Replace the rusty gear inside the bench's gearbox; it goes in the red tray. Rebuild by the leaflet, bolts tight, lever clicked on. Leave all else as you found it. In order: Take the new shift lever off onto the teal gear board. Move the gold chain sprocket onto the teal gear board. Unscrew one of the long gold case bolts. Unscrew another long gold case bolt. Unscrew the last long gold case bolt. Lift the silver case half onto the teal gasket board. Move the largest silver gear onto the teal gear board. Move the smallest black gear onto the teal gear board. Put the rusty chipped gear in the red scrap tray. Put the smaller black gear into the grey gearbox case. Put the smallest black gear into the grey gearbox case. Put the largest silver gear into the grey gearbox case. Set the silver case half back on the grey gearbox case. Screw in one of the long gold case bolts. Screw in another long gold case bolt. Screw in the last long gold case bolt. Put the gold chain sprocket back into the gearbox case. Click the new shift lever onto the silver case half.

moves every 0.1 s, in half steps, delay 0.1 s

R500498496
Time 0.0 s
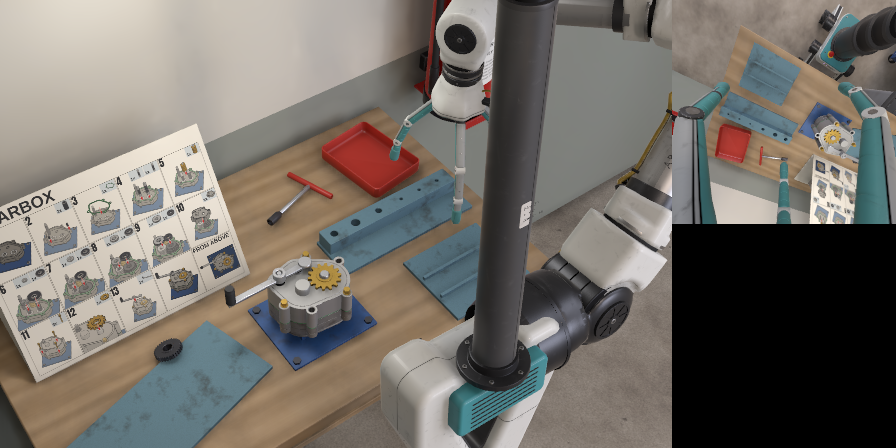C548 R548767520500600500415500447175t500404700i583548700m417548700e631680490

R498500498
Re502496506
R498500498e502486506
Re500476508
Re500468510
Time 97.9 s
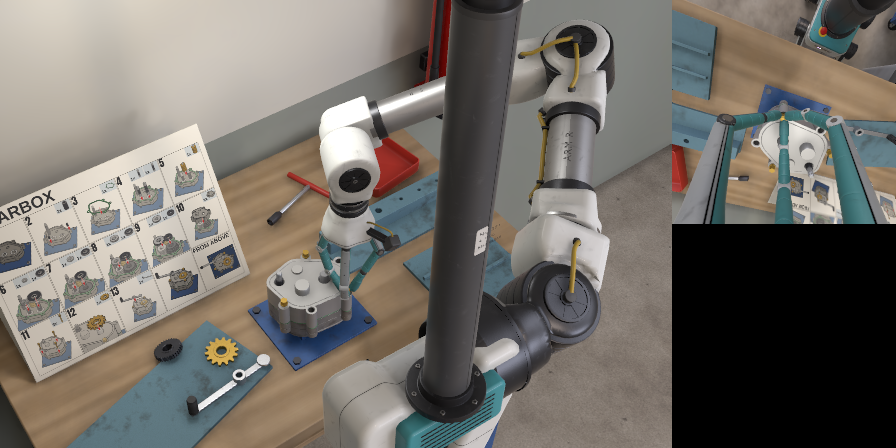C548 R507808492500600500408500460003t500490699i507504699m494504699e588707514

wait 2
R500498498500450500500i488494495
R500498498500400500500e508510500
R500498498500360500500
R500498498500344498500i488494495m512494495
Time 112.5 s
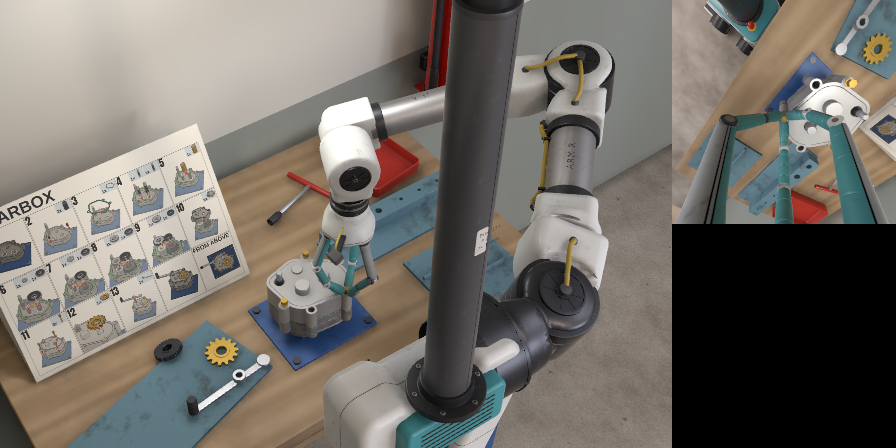C548 R507807492500600500422500563005t500491700i508505700m492505700e590717516

R498498496500432500500t500502499i498498499m503499499e504500498
R498500496500528500500t500499500i501500500m499500500
R498500498500606500500t500499500i501501500m499501500
R500498498500646500500t500498500i502501500m499501500e504492496
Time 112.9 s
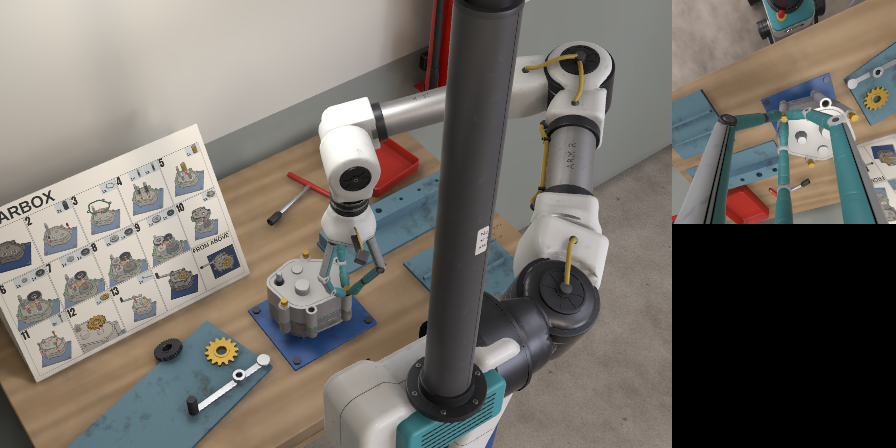C548 R507807492500600500407500536008t500489700i509505700m491505700e590718516

R500498498500660500500t500498500i502502500m498501500
R500498496500664500500t500496500i503502500m496502500
R498498496500666500500e506496498
R498498496500666500500t500498500
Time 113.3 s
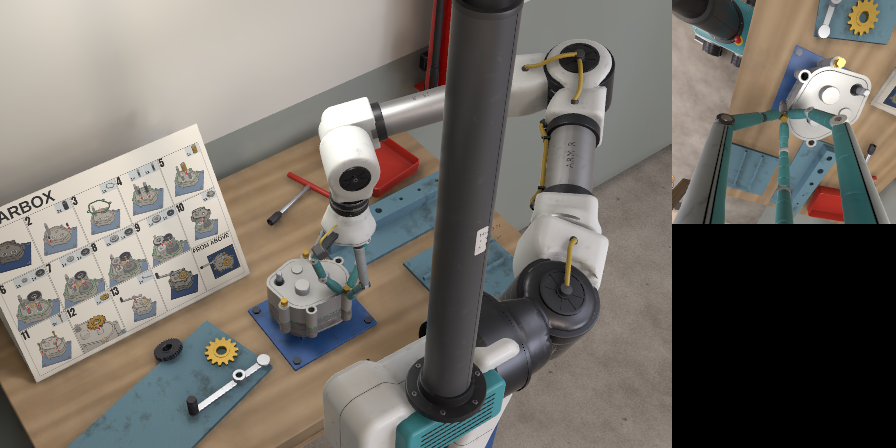C548 R507807492500600500465500594015t500486700i512507700m488507700e590716516

R498498498500668500500e502488496
R500498496502666500500t500501499m501500499
R500498498502666500500m501499499
R500498496500666500500e506492496
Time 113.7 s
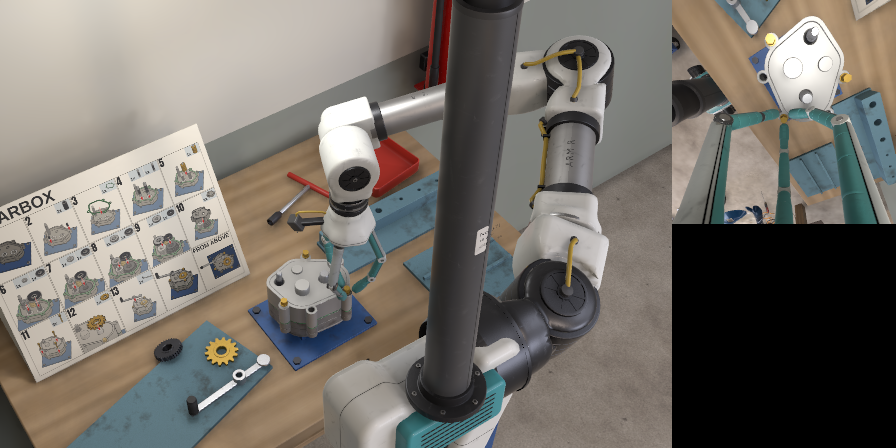C548 R507807492500600500551500586016t500485699i513507700m487508700e589715516

R500498498500668500500
R500498498500668500500
R498498498500668500500e506494498
R498498496500666500500
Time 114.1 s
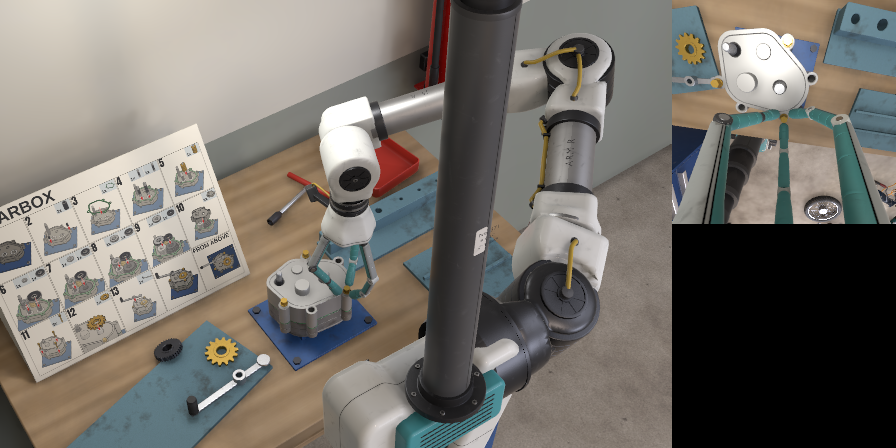C548 R507807492500600500599500514016t500486699i513507700m488507699e589713515

R498498496502666500500e502490498
R500500496500666500500
R500498498500668500500e502486494
R500498498500668500500
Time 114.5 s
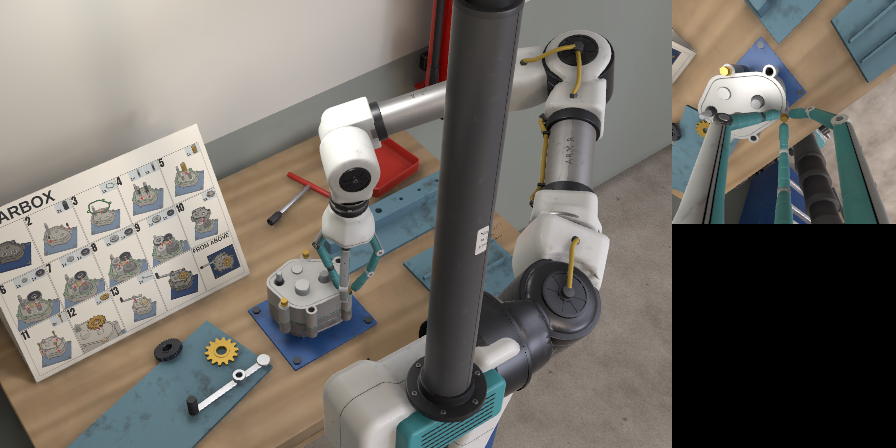C548 R507808492500600500573500432016t500486699i513507700m488507699e589712515

R498496498500668500500
R498498496500666500500t500502500i497498499m502499500
R498498498500666500500t500504500i495497499m504498500e500486496
R500498498500666500500i495497500
